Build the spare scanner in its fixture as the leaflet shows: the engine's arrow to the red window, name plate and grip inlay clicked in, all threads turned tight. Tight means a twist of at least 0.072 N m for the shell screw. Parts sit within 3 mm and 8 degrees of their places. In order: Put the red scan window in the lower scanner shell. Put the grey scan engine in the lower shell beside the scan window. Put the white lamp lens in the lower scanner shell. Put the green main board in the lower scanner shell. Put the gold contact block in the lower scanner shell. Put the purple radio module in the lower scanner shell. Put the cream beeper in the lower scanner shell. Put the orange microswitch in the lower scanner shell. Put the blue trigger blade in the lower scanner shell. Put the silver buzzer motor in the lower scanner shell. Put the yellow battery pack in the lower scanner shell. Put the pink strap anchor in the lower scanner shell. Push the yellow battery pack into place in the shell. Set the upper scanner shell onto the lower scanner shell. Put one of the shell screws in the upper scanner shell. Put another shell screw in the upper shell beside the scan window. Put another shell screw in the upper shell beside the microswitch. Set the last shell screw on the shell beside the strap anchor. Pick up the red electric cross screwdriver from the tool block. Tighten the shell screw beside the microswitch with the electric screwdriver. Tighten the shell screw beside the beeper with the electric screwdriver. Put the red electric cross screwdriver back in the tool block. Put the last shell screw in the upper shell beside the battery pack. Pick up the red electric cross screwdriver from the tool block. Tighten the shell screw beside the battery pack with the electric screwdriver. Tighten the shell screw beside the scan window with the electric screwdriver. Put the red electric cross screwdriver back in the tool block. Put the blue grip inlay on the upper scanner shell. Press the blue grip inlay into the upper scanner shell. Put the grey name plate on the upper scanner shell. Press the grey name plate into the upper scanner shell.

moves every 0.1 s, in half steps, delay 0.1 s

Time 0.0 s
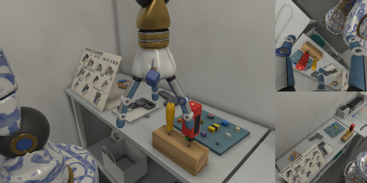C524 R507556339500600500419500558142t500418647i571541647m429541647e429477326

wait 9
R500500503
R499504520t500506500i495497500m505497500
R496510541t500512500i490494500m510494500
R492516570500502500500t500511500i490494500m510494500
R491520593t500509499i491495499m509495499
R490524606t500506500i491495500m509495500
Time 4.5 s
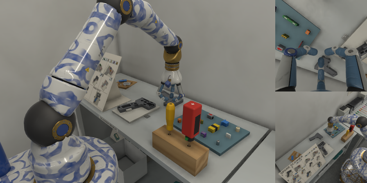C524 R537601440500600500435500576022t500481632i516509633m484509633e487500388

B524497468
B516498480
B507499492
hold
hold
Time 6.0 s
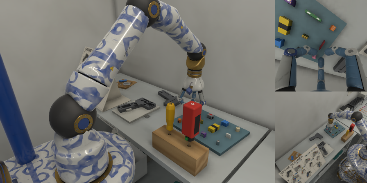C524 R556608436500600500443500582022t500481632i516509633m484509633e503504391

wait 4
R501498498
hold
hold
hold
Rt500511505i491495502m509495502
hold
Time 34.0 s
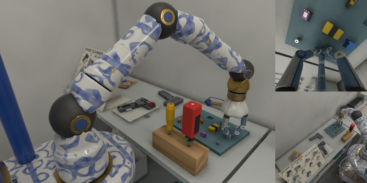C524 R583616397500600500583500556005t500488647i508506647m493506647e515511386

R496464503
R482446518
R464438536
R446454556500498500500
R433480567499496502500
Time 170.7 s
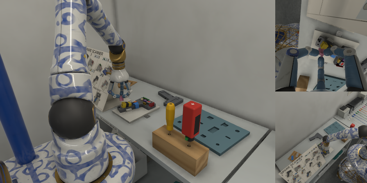C524 R474603458500600500589500545015t500485632i514507632m486508633e453491397

R490534502
R498520499
R503508499i494499497
hold
hold
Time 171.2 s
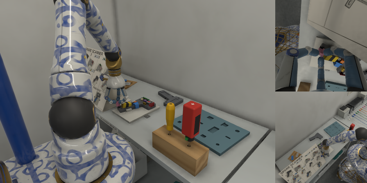C524 R471610459500600500590500544015t500485632i514508632m486508633e452494401

Ri494499496
hold
hold
hold
R497502501
R497504501
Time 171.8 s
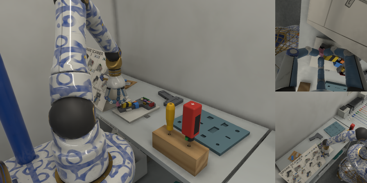C524 R471610459500600500590500544015t500485632i514508632m486508633e452494401

R499504502500502500500
R499504502
R500506500
R501506498
R501504498
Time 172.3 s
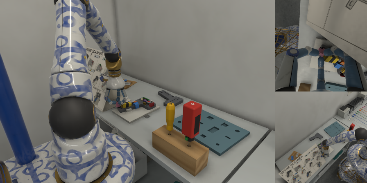C524 R470612459500600500590500543015t500485632i514508632m486508633e452495402

R501504498
R500506500m507497495
R500506500
hold
Ri494498497
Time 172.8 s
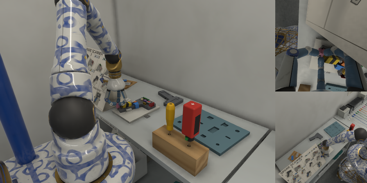C524 R471613459500600500590500543015t500485632i514508632m486508632e452496402

hold
hold
R500504500
R500510500
R500512500
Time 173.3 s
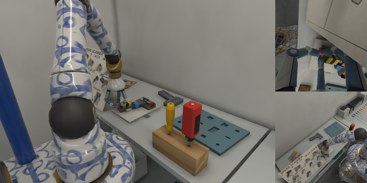C524 R471614459500600500590500543015t500485632i514508632m486507632e452496403

R500510500
hold
hold
hold
Rt500501499i497499498m504499498
Rt500500499i499500500m501500500
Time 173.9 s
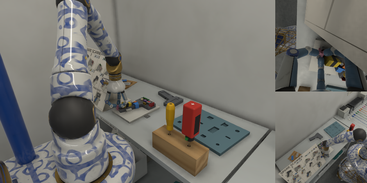C524 R471616459500600500590500543015t500485632i514508632m486508632e452497404

Rt500499500i501501500m499500500
Rt500498500i502501500m498501500
Rt500497501i503501500m498501500
Rt500496500i503502500m497502500
Rt500491500i507504500m493505500
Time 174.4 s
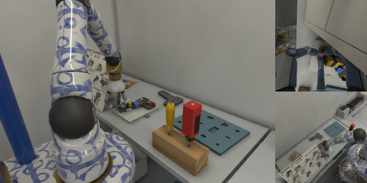C524 R471616459500600500590500543021t500482632i516509632m484509632e452497404

Rt500491500i507504500m493505500
Rm494504500
hold
hold
hold
R500490500
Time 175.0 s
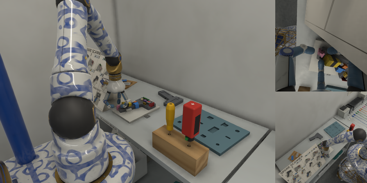C524 R471616459500600500590500543038t500473632i523513632m477514632e452497404

R501472498
R510460489499494502500
R524462474499484502500
R531472473498470504500
R525484486497454505500
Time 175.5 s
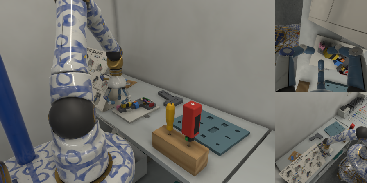C524 R473609457500600500588500548038t500473632i523513632m476514632e454493399

R518496495499444506500
R513498500499442506500
R513498502499442506500
R512500504500444509500e521506508
R512500504500444509500
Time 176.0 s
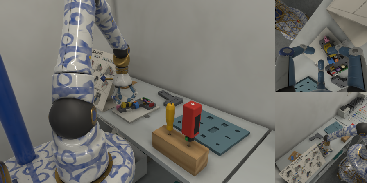C524 R478607455495600497553505584038t500473632i523513632m476514632e462492398

R509500504503444508500
R510500503503444508500
R510498503505442509500
R509500504504442511500
R509500504504444511500
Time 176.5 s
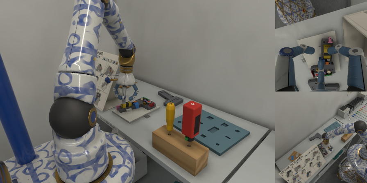C524 R480607455489599494501506600038t500473632i523513632m476514632e468493399

R508500506506444510500
R508500506506444510500
R508502506506444510500
R505504507507444512500
R504504511507444512500
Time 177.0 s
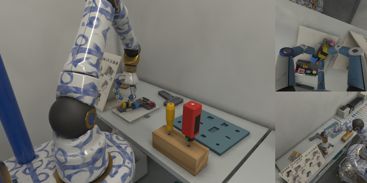C524 R483607457484598491449500586038t500473632i523513632m476514632e476496401

R500506513508446511500
R494508517507458508500
R488512519504476506500
R488510514503492504500
R494504508502498501500
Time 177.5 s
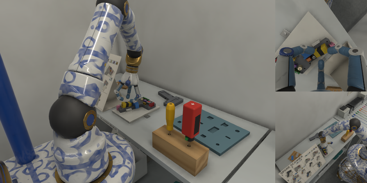C524 R481610461479597488419489557038t500473632i523513632m476514632e481502404

hold
hold
hold
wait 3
R496508496
R492518494
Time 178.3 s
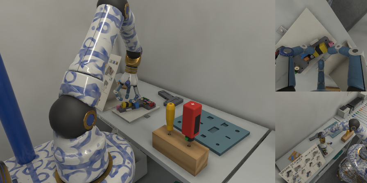C524 R481610462479597488418489557038t500473632i523513632m476514632e481502405

R494522495501500498500
R498518499
R500510500
hold
hold
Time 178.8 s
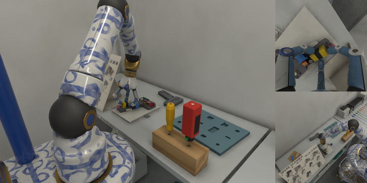C524 R480615461480597489418489557038t500473632i523513632m476514632e481503406

hold
Rt500507500i496498500m504498500
hold
Ri496498500m504498500
Rt500503500i496498500m504497500
Rt500498500i498499500m504497500
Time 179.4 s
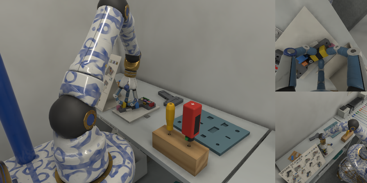C524 R480615461480597489418489557029t500479633i520512633m480512632e481503406

Ri500499500m500499500
Rt500501499i497498498m503498498
Rt500503498i495497497m504498497
R498500499501500498500m505497497
R498498499504500493500
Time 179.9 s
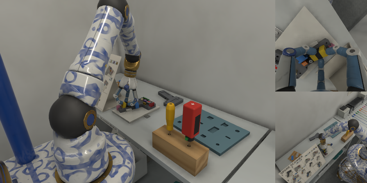C524 R480615461480597489418489557027t500478632i519510632m482511632e481503406

R498494499507500486500t500503498
R496490498510500480500i498499499m503497498
R493490496512500477500
R493492496512498477500i499500500
R496492498508500484500m503496497
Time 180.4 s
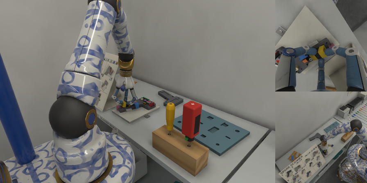C524 R479613461493600496417497556025t500478632i517509631m482511632e474498403

R501492498
R501494498
hold
R500498500m503496498
hold
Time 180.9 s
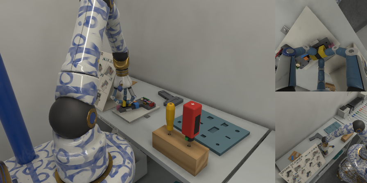C524 R479612461500600500417501556025t500478632i517509631m482511632e470495401

hold
hold
hold
hold
R498500499507498495500m503495497
R496502498512498488500
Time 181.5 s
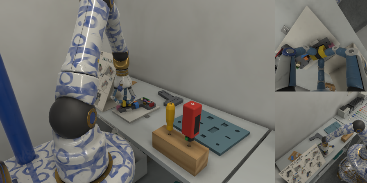C524 R479612461501600500417501556025t500478632i517509631m482511632e471495401

R495500497514498485500
R496502498512498484500i500500501
hold
hold
hold
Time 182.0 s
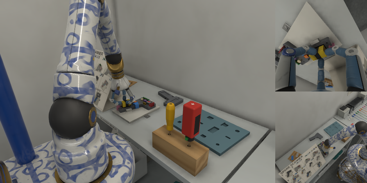C524 R479612461511599510416504555026t500478632i517510632m481510632e464492398

hold
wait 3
R499500497498500499500
R497500496496498500500
R498502499
R499504502
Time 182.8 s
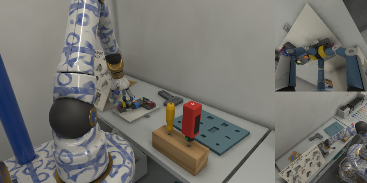C524 R478612460511599508416505554026t500478632i517510632m481510632e464492398

R501504503
R501504503
R500504500
R500504500
Rt500502499i499500498m502498498
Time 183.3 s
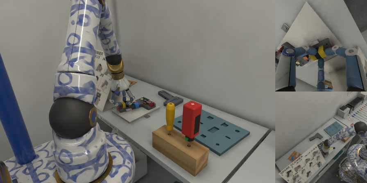C524 R478614461511599508416505554026t500478632i517510632m481510632e465493399

R500500500
Ri500500499
Rm503497498
hold
Rm502498499
hold
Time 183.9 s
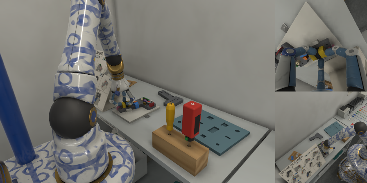C524 R478614461511599508416505554026t500478632i516510631m481511632e465493400

hold
hold
R500502500
R500504500
hold
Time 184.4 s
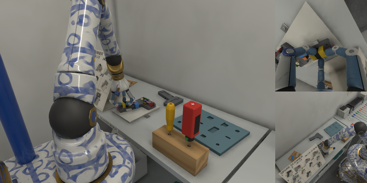C524 R478614461511599508416505554026t500478632i516510631m481511632e465493400

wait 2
Rt500501500m501499499
Rt500499500m501500500
Ri501501500m499501500
Rt500498500i502501500m498501500
Rt500495500i506504501m494503500
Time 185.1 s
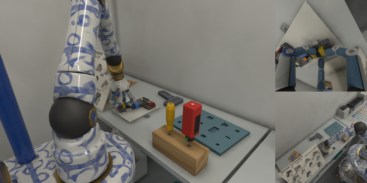C524 R478614461511599508416505554027t500477632i517510631m481511632e465494400

Rt500495500i506504501
Ri505503501
Ri504502501
Ri504502501
hold
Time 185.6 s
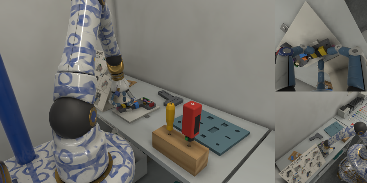C524 R478614461511599508416505554038t500472632i522513632m476514632e465494400

hold
Ri503501501
Ri502501502
Ri502501502
R500496500
R500486500
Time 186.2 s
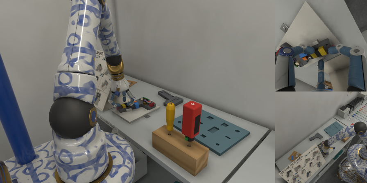C524 R478614461511599508416505554040t500472632i525514632m476514632e465493400

R500474500496500504500e500492491
R502462501491500513500i499499499
R504464502490500515500
R502474501491500513500i498499499
R500486500496500509500
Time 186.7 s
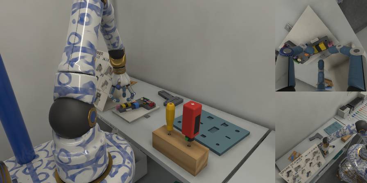C524 R479607461504600503416502554041t500472632i525514633m476514632e467492397

R500494500498500504500
R500498500499500502500
hold
hold
hold
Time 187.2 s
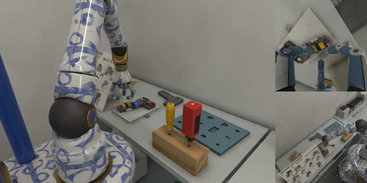C524 R478605461500600500416500554040t500472632i524514633m476514632e469492397

Rt500495502i505503502m495503502
Rt500492506i509505507m491505507
Rt500492506m492505507
hold
hold
hold
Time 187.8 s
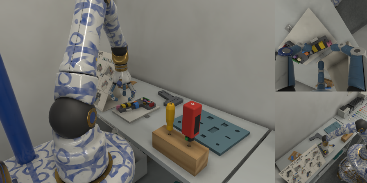C524 R478605461500600500416500554058t500464638i533519639m467519639e469492397

hold
hold
R500490500t500499501
R503470499
R521462495500514500500t500499501
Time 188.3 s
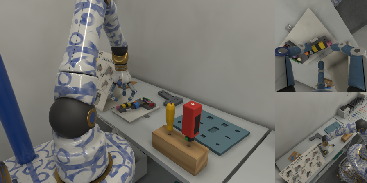C524 R478604461500600500416500554060t500463639i533519640m467519640e469491396

R550468489500534500500
R574482485498550499500
R582498483497558501500
R584508484500560500500
R587510483500560500500
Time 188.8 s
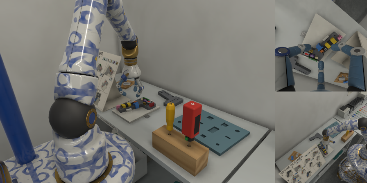C524 R492598457500600500438500579060t500462640i533519640m467519640e472490393

R588510481500560500500
R587510483500560500500
R583510481500558500500
R586512480498558499500
R586512480498560499500
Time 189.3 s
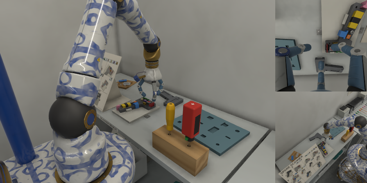C524 R516601452500600500491500600060t500462640i533519640m467519640e479493396

R584510484501560498500
R585510482501558498500
R585510482500558500500
R585510482500558500500
R585510482500560500500e533536519
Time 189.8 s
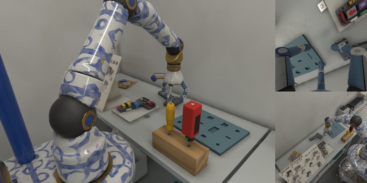C524 R539604447500600500546501589060t500462640i533519640m467519640e488500399

R585510482501558498500
R582510483501556498500
R569510483500548500500
R548508488500532500500
R527502495501518498500
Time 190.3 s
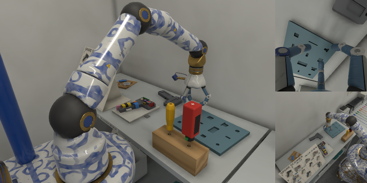C524 R561607442499600500585501553060t500462640i533519640m467519640e499511403

R510500498501508498500
R501500498
R500500500
hold
R500496500
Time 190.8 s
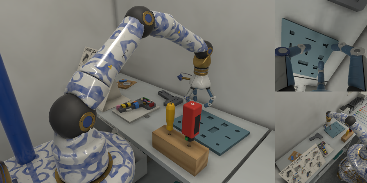C524 R565607441500600500589500546060t500462640i533519640m467519640e500512403

R500484500e497484501
R500466500e499466502
R498454499e500454500
R498448499e498452499
R500450500e498456499
